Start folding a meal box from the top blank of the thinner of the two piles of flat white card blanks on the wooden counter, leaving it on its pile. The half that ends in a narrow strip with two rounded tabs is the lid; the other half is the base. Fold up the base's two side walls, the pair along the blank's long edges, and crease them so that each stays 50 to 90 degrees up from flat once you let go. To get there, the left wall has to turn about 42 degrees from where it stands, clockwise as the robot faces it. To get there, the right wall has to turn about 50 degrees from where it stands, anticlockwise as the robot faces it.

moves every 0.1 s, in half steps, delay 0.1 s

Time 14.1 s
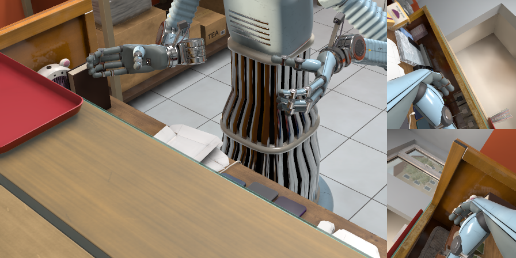C535 R435703616472483406404503528108t516523626i525655627m507655627r489656622l472656603e468736714 L536681552401484497499489599108t516477626i525345627m507345627r489344622l472344603e629715640

hold
Lt507496501i500496499m500499500
Lt536473500i501482492m500487499r500495499l500499499
Lt559442483i502468480m499463490r498480493l496495495
Lt553418457i503462468m498456482r495467484l491490489
Lt513415439i503471469m498457468r493463476l486483479
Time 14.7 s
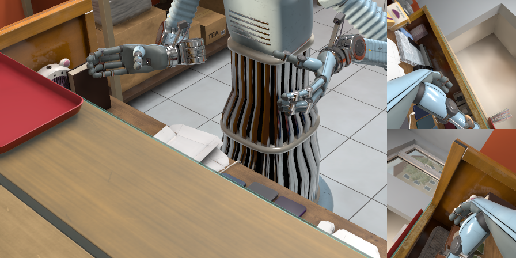C535 R435703616472483405404503528108t516523626i525655627m507655627r489656622l472656603e468736714 L536681552401484497499489599103t567437620i527318613m506317622r488330618l470343602e629715640

Lt484440452m499475476r494472475l487483477
Lt478470476i501494491m500492490r497489487l493492489
Lt488491495i501500501m500501502r499497494l497498496
Lt493500506i502507511m500531529r500509511l499503503
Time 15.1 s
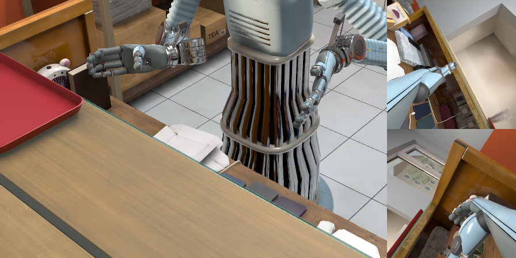C535 R435703616472483405404503528108t516523626i525655627m507655627r489656622l472656603e468736714 L536681552401484497499489599055t564363563i529296588m505287598r481297593l457328583e629715640

Lt491507515i502520526m500604537r504572540l504532526
Lt483513518i503525528m501641487r509630512l515586522
Lt477515516i501527525m501609444r509624454l521606479
Lt483511508r506566433l514573445
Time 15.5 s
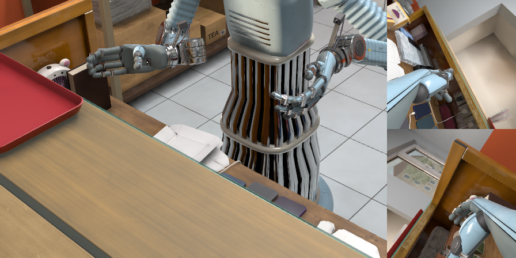C535 R435703616472483405404503528108t516523626i525655627m507655627r489656622l472656603e468736714 L536681552401484498499489599000t545374582i532323619m506431599r490428606l471418606e629715640

Lt490505502i500509507l509525452
Lt497503501i500504503m500502491
Lt498502501m500500493r500500497l501500495
Rt507504501i500504499m500501500 Lm500500497r499500497
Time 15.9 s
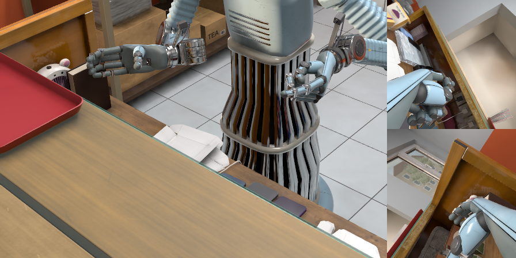C535 R435703616472483405404503528108t516523626i525655627m507655627r489656622l472656603e468736714 L536681552401484497499489599000t535381585i532333627m506438571r491442564l479443558e629715640

Rt536527500i501518492m500513499r500505499 Lm500499498l500500498
Rt559558483i502532480m499537490r498520493l496505495 Lm500499499
Rt553582457i503538468m498544482r495533484l491510489
Rt513586439i503529469m498543468r493537476l486517478
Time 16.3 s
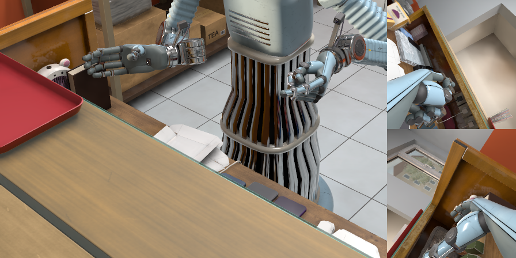C535 R435703616472483405404503528103t567563620i527682613m506683622r487670618l470657602e468736714 L536681552401484497499489599000t535381586i532333627m506437569r490442562l478443556e629715640

Rt484560452m499525476r494528475l487516477
Rt478530476i501506491m500508490r497511487l493508489
Rt488509494i501500501m500499502r497502496l497503496
Rt494499506i502493511m500469529r498489512l499499501
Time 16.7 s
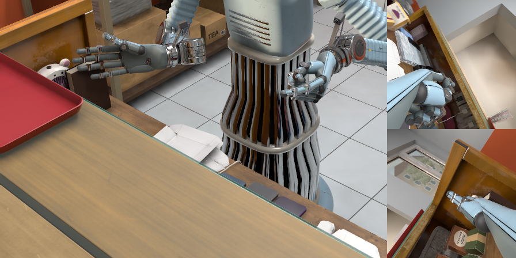C535 R435703616472483405404502528055t563637563i529704588m505713598r484701596l457672584e468736714 L536681552401484497499489599000t535381586i532333627m506437569r490442562l478443556e629715640

Rt491493515i502480526m500396537r503429537l503469525
Rt483487519i503475529m501359487r506372509l515414523
Rt476485515i501473525m501391444r507379452l521393480
Rt482490508r504435433l514426446
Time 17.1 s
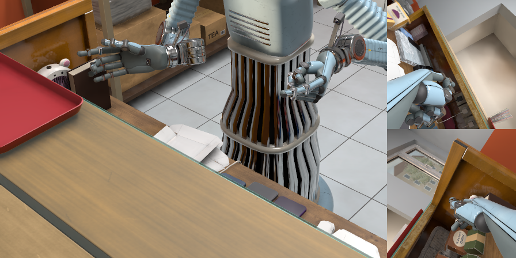C535 R435703616472483405404503528000t550628580i532681616m505581615r488593623l469607614e468736714 L536681552401484497499489599000t535381586i532333627m506437569r490442562l478443556e629715640

Rt490495502i499490507l508474456
Rt497497502i500496503m500498491r500499489l503498480
Rt498498501m500500493r500500497
Rm500500497r500500498l501501496
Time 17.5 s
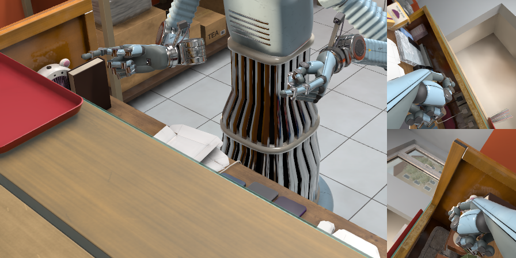C535 R435703616472483405404503528000t535620585i532667627m506561573r491558565l479557560e468736714 L536681552401484497499489599000t535381586i532333627m506437569r490442562l478443556e629715640

Rm500501498l500500498
R504502501501498502500 L491502494498502499500
R508508502504492507500 L478506482495504497500
R514516504507484514500 L462512470490506491500
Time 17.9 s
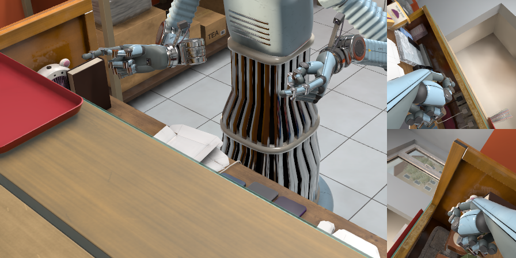C535 R436704617475484405403500526000t534619586i532667627m506562570r491558563l478557557e467736716 L534682550401485499501491600000t535381586i532333627m506437569r490442562l478443556e628716637

R519520507510478519500 L444516461483510485500
R521522507513476522500 L443520464480510480500
R521522506512474524500 L458522479480510480500
R521522507512474524500 L473524493479510478500
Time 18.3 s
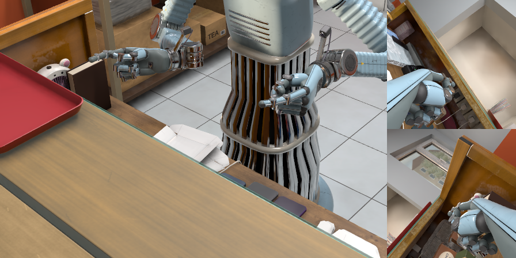C535 R441708617491489401402485510000t534619586i532667627m506563570r491558563l478557557e461732729 L523686544400496507507502600000t535381586i532333627m506437569r490442562l478443556e625713624

R518522509513474522500 L482524504479510478500
R516520508513474522500 L489524512481510478500
R517520506515474522500 L490524514479510478500
R517518506515474522500 L490526514479510478500
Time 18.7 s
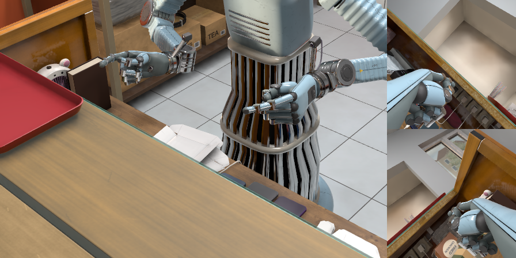C535 R446714619512499401406468489000t534619586i532666627m506563570r491558563l478557557e453724738 L520692546402514514517516597000t535381586i532333627m506437569r490442562l478443556e629706621

R516516508515474522500 L491524512481510478500
R518514509515474522500e458448526 L491524510481510478500
R520514509513474522500 L491524510479512478500
R518514509513474520500 L491522510479512478500
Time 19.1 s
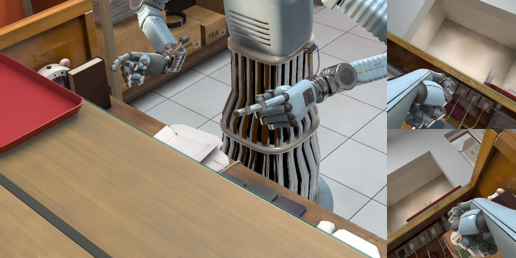C535 R451718621530514406417455467000t534619586i532666627m506563570r491558563l478557557e445713744 L518698548407533518528528592000t535381586i532333627m506437569r490442562l478443556e631698617

R518512509515474521500 L491522510480512480500
R516510508515474522500 L491522510480512480500
R516510508515474522500 L492522508478512480500
R515508506517474523500 L492522508478512480500
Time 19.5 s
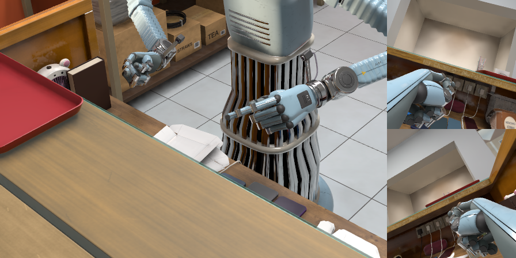C535 R455722623544531416434447446000t534619586i532666627m506563570r491558563l478557557e438703747 L516704550416550520541537583000t535381586i532333627m506437569r490442562l478443556e632692613

R513506505517474521500 L492520508480512480500
R509506504515474521500 L492520508481512478500
R508504502515476522500 L494520509478512480500
R508502502517476523500 L494520509478512480500
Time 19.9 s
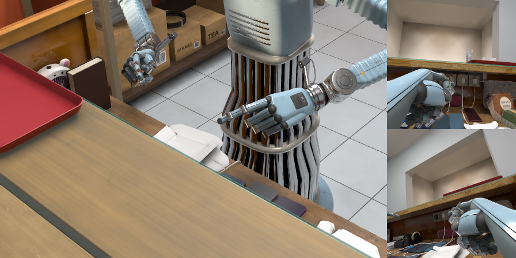C535 R459724625553548430456446429000t534619586i532666627m506563570r491558563l478557557e433692747 L515710552426565518555542573000t535381586i532333627m506437569r490442562l478443556e632685608

R508500502517476523500 L492518508480512480500
R506500500517478523500 L491518510480514480500
R509498498519478523500 L494518509478514480500
R511496499519478523500 L494520509478514480500
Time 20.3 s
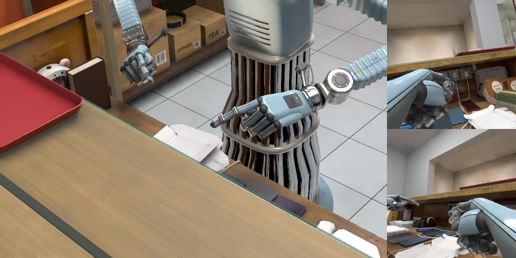C535 R461725626553568450482451415000t534619586i532666627m506563570r491558563l478557557e428681745 L513716554441580512569543558000t535381586i532333627m506437569r490442562l478443556e630678604

R513496499519480523500 L494518509480512480500
R514496495518480525500 L494518509480512480500
R515496491520482528500 L496518509480514480500
R515494483520484528500 L496516509478514482500
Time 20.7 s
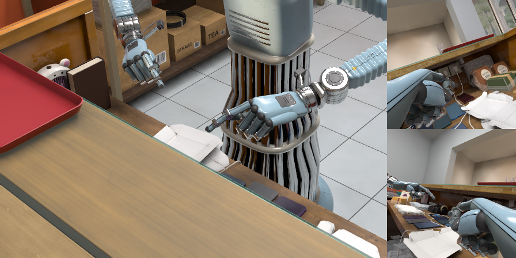C535 R463726625544584468504463407000t534619586i532666627m506563570r491558563l478557557e424671739 L513720556454589504581540543000t535381586i532333627m506437569r490442562l478443556e628672599

R514492477520486528500 L496514509478514482500
R513492472518488527500 L496516509480514480500
R510494470517488529500 L496516509480516480500
R506496469517490531500 L497514512480516482500
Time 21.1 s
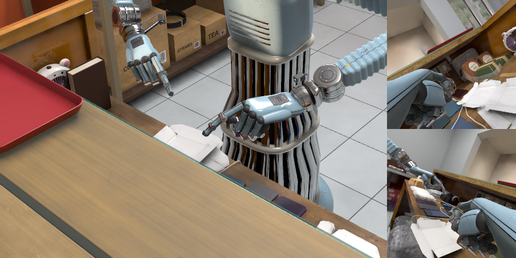C535 R465725621529594483518477404000t534619586i532666627m506563570r491558563l478557557e421662728 L512724557466594494589534530000t535381586i532333627m506437569r490442562l478443556e624665595

R505496466514492533500 L499514512480514482500
R505498466514494535500 L501514513480514482500
R506500469512496534500 L503512513480516482500
R510502470512496534500 L505512512478516482500
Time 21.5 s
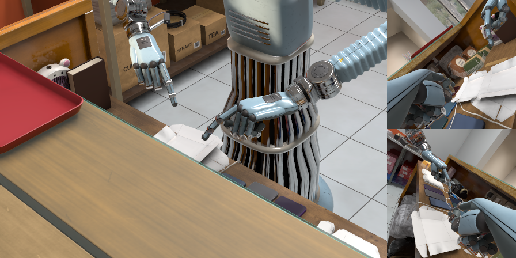C535 R465725614505600495527494404000t534619586i532666627m506563570r491558563l478557557e419660715 L513727559477596482596525514000t535381586i532333627m506437569r490442562l478443556e621658592

R512502470509496536500 L507512512477516484500
R514504471507498537500 L509512515479516484500
R516508471507498537500 L511510515479516484500
R517510473505498536500 L513510514479516484500
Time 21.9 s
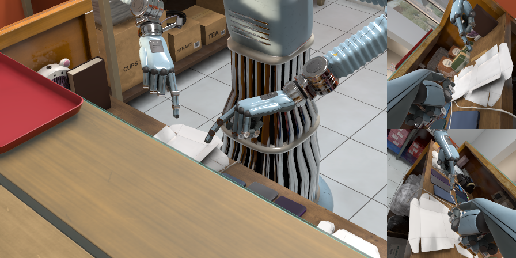C535 R466726608478597502529509405000t534619586i532666627m506563570r491558563l478557557e421661699 L515730561487594468599514499000t535381586i532333627m506437569r490442562l478443556e618652591

R519510476503500536500 L515510514479518484500
R517510482502500533500 L513508512481516487500
R512510487502498525500 L512506509486512490500
R508506492500498516500 L509504506493508494500
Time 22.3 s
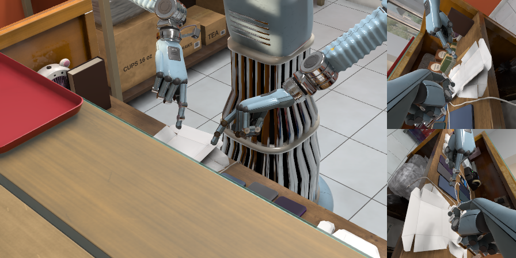C535 R469728602452588505526519405000t534619586i532666627m506563570r491558563l478557557e425663684 L518732563492589455599501485000t535381586i532333627m506437569r490442562l478443556e616647591

hold
R502500501 L501500502
hold
hold
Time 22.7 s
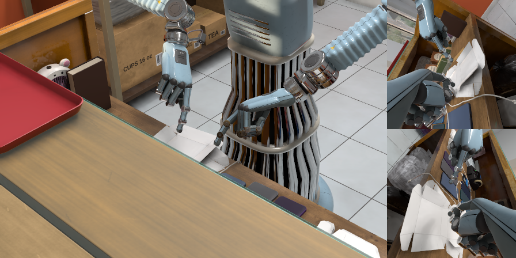C535 R469728602449586504525519405000t534619586i532666627m506563570r491558563l478557557e425663683 L519732563492589454599500483000t535381586i532333627m506437569r490442562l478443556e616646591

R489528510500506500500 L486528505500506508500
R481554516500510500500 L478558507502510517500
R487560511500508500500 L486568498503508519500
R497552505 L495562495504508518500e524626525
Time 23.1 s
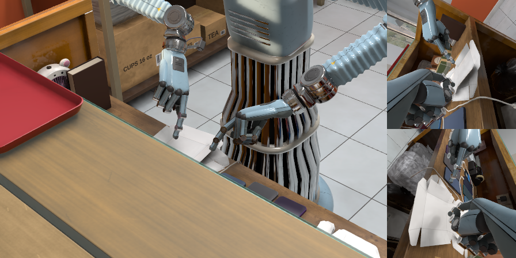C535 R466739604449586507520519404000t534619586i532666627m506563570r491558563l478557557e425670684 L515744564479588457597512477000t535381586i532333627m506437569r490442562l478443556e620665591

R499540502 L499548498501506513500
R500528500 L498534501500504508500
R499518502 L493516504
R499510502 L492506506
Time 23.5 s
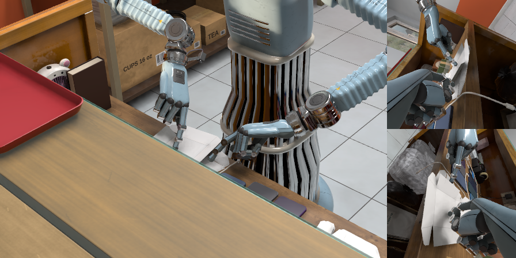C535 R467744604449586506520519404000t534619586i531667627m506563570r491558563l478557557e426675685 L514750564473587458595517474000t535381586i532333627m506437569r490442562l478443556e622681595

L490500508
L485498509
L482492514501498496500
Ri502500500 L481486516500496494500
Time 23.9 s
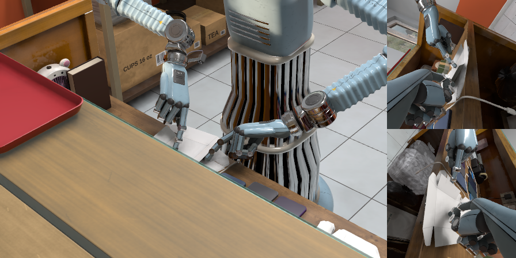C535 R467744604450586505520518404000t534619586i531667627m506563570r491558563l478557557e426676685 L511750566475587458595516475000t535381586i532334627m506437569r490442562l478443556e620679593

L481482516498496491500
L486480515499494489500
L486476513499494489500
L489478512499494489500
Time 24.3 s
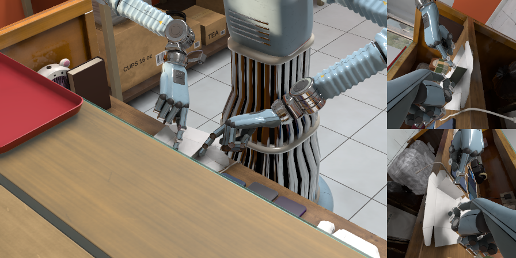C535 R467744604450586505520518404000t534619586i531667627m506563570r491558563l478557557e426676685 L507745569484588455598507480000t535381586i532334627m506437569r490442562l478443556e613666586

L492484506498496491500
Ri502499500 L497490505500498494500
L502494501499498496500
L507494498499498496500i500499499
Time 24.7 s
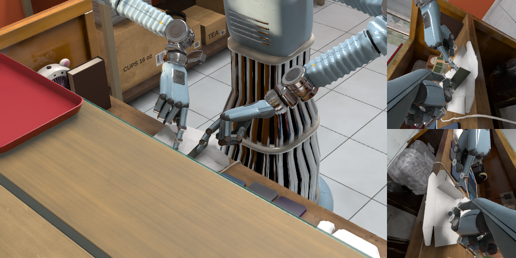C535 R467744604450586505520518404000t534619586i531667627m506563570r491558563l478557557e426676685 L507743570489588454598502482000t535381586i532334627m506437569r490442562l478443556e609659583

R499504502 L510494494501498496500i500499500
Ri502499501 L512496493501498496500
L512490493499498496500
R497502503 L507480496499498496500i500501500
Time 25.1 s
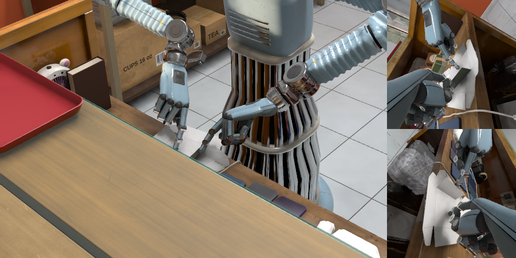C535 R467744604450586505520518404000t534619586i531667627m506563570r491558563l478557557e426676685 L510742569493588454599500483000t535381586i532333627m506437569r490442562l478443556e610656584

R489484510501498498500 L497464503498496491500
R477466517495494495500e479464542 L484454512497492487500
R454456533487492493500e470456583 L465460532496490482500
R434460549484490492500i499500500 L449474547497490479500
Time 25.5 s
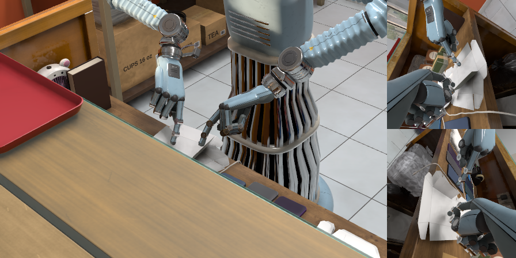C535 R461738608452588499524512404000t534619586i533666627m506563570r491558563l478557557e422670695 L507733571503588452599491489000t535381586i532334627m506437569r490442562l478443556e606649583

R419476557482490491500 L443488551499492481500e424510457
R419492557484492492500 L451498545497494487500
R452498535491494494500 L473500526
R487498511
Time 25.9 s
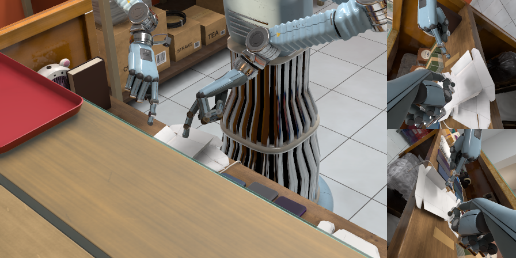C535 R446735618458590486531500405000t534619586i532666627m506563570r491558563l478557557e420665721 L497732581514586451598480494000t535381586i532333627m506437569r490442562l478443556e591652575

R502500499500500500500
R503500497
R500500500
R498502501498500499500 L496502501
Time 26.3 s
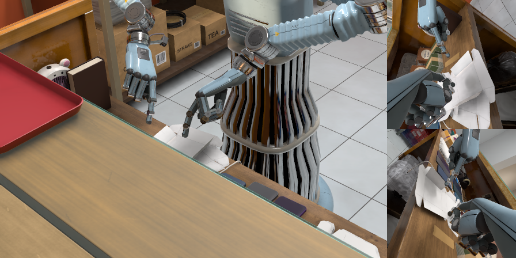C535 R447735618459590486531500405000t534619586i532666627m506563570r491558563l478557557e420665720 L498732580514586451598480494000t535381586i532333627m506437569r490442562l478443556e592652575

R491518504489494495500 L498516501
R484536506480490491500 L497532503
R486556505476488488500 L497544505
R491566504478488490500 L498548501
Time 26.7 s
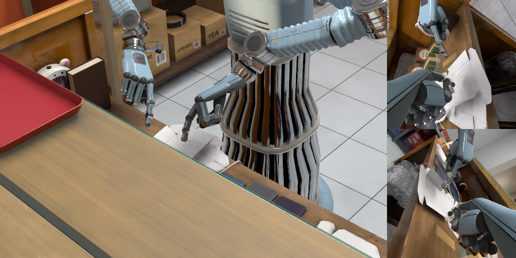C535 R445742618465590473537486408000t534619586i532666627m506563570r491558563l478557557e422675728 L497738581514586451598480494000t535381586i532333627m506437569r490442562l478443556e590657574

R498556499484492492500 L500540500
R502538499489496495500 L502526501
R505520497494498498500 L502516501
R507508496 L500512500
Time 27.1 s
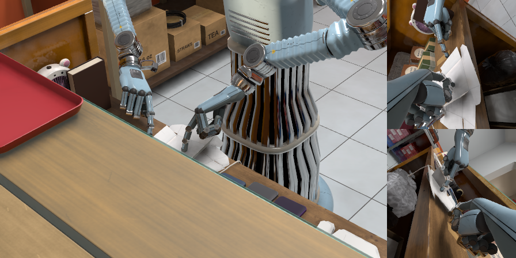C535 R445751617471588463540477411000t534619586i532666627m506563570r491558563l478557557e426689733 L497744581513586451598481494000t535381586i531333627m506437569r490442562l478443556e589662574

R510502492
R515498489
R520490487504502501500i500501499
R520484487509504504500 Li503501501
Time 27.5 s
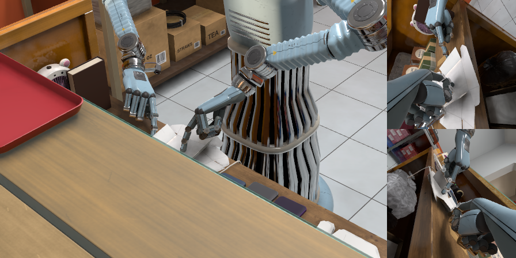C535 R448751615470589465539478411000t534619586i532666628m506563570r491558563l478557557e426689730 L496745581512586451598482493000t535381586i530332626m506437569r490442562l478443556e589662574

R521478489513506507500 L502506499
R521474491513506507500e481454456
R519474490515506506500i500501500e484454452 Li503502501
R517474490515508506500e487462455
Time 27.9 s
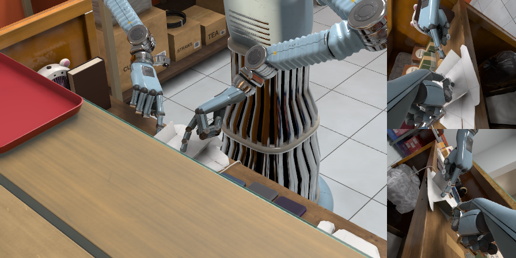C535 R453745613463590477535490407000t534619586i532667627m506563570r491558563l478557557e422680721 L497745581512586451598483494000t535381586i531332627m506437569r490442562l478443556e589662574

R514480493511506505500e493474465 Li504502502
R509488496507502504500e496482476 Li504502502
R502492501505502503500
R495494505506502502500 Li504500500
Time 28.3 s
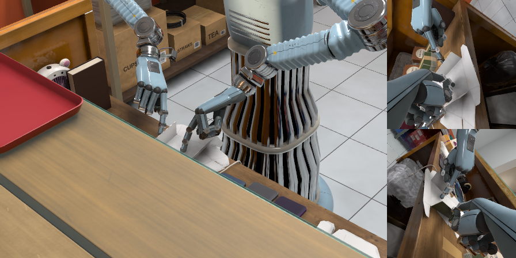C535 R454743613460590482533496406000t534619586i532667627m506563570r491558563l478557557e420676715 L496744581512586451598483494000t535381586i532333627m506437569r490442562l478443556e589662574

R490496506506502502500
R490494508505504503500
R490488508 L502508501i504500499
R490482506504502501500
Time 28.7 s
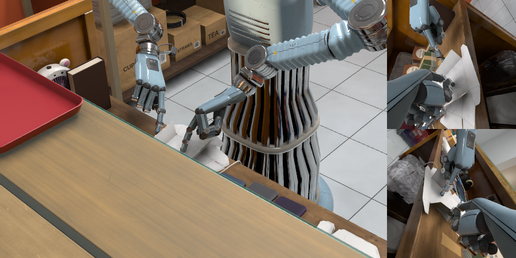C535 R452741615458590487531500405000t534619586i532667627m506563570r491558563l478557557e420672715 L497745581512586451598483494000t535381586i532331627m506437569r490442562l478443556e589662574

R493478504504502501500 Li503501499
R495478505504502501500 Li503504501
R495486503
hold
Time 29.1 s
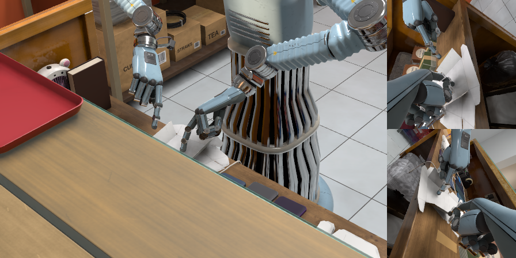C535 R451737616457590489530503404000t534619586i532667627m506563570r491558563l478557557e419668716 L496745581512586451598483494000t535381586i532332626m506437569r490442562l478443556e589662574

Li503505502
Li502505503
hold
Li502505503
Li502505503
R501498498 Li502506504
hold
